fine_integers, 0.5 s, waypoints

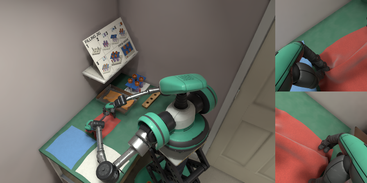R 525 206 24, -3 8 -100, 91 41 1, 71, tips 15 4 125, 24 89 126, 6 90 125, -10 40 66, -22 39 60. L 457 371 54, 6 -15 -99, -96 -30 -1, 0, tips 11 -46 120, 25 -47 125, 6 -60 123, -10 -43 56, -22 -42 51. Base. Camera -395 659 1273, 56 -44 -70, -61 -79 1
52493,20593,2444,-16643,-25785,-811,7088,1469,386,12461,2392,8948,12564,635,9000,12540,-971,3984,6581,-2151,3903,5967,45720,37061,5360,24530,-18100,2051,0,1147,-4623,12048,2454,-4741,12474,550,-5962,12258,-972,-4293,5572,-2202,-4158,5076,0,0,0

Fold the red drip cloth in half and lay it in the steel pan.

52337,20507,2385,-16640,-25792,-822,6194,1469,786,12461,2392,8548,12564,635,8500,12540,-976,3984,6581,-2133,3900,5975,45709,37061,5302,24481,-18056,2111,0,1761,-6309,11215,1822,-3318,11756,534,-5290,11974,-981,-4315,5557,-2144,-4082,5134,-1,8,-4
